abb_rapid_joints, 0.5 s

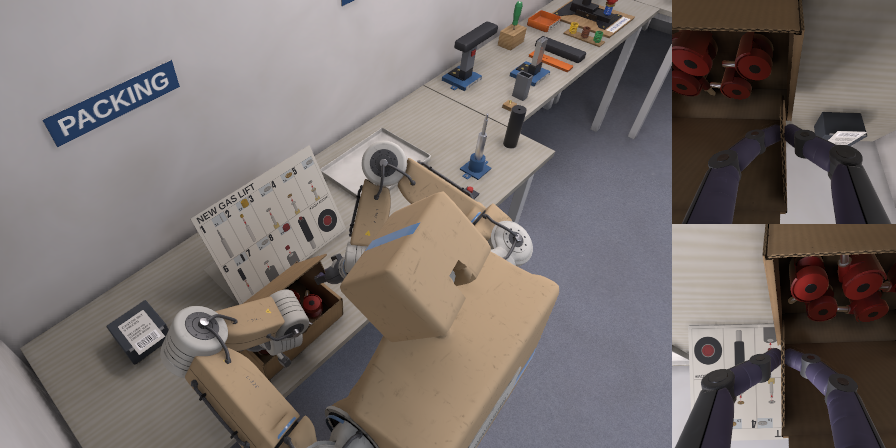R joints 117 -3 -128 128 -72 -32 140, 417 -155 162, 64 -7 -76, 16 99 5, 0, tips 0 -8 145, 0 5 146. L joints 109 2 -117 117 -72 -35 114, 442 92 162, 64 -7 -76, 5 100 -5, 0, tips 0 6 145, 0 -7 146. Torso joints 474. Base. Camera -166 434 1276, 45 -50 -74, -77 -64 -4
T_ROB_R: MoveAbsJ [116.8,-2.5,-127.5,127.9,-72.4,-31.7,139.7], vmax, fine, tool0;
T_ROB_R: g_MoveTo 0.0;
T_ROB_R: Set_thumb [0.0,-8.1,144.9];
T_ROB_R: Set_index [0.0,5.5,145.9];
T_ROB_L: MoveAbsJ [108.6,2.2,-117.0,117.3,-71.9,-34.9,113.6], vmax, fine, tool0;
T_ROB_L: g_MoveTo 0.0;
T_ROB_L: Set_thumb [0.0,6.0,145.5];
T_ROB_L: Set_index [0.0,-7.5,146.2];
Set_torso [474.5];
Set_base [0.0,0.0,0.0];

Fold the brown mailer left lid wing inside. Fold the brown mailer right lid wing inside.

T_ROB_R: MoveAbsJ [116.7,-4.1,-128.4,128.0,-72.9,-32.3,141.6], vmax, fine, tool0;
T_ROB_R: g_MoveTo 0.4;
T_ROB_R: Set_thumb [0.0,-10.4,144.9];
T_ROB_R: Set_index [0.0,7.7,146.1];
T_ROB_L: MoveAbsJ [108.1,1.6,-117.5,117.6,-72.2,-36.2,114.8], vmax, fine, tool0;
T_ROB_L: g_MoveTo 0.2;
T_ROB_L: Set_thumb [0.0,-9.7,137.1];
T_ROB_L: Set_index [0.0,15.4,133.4];
Set_base [0.1,0.2,0.0];
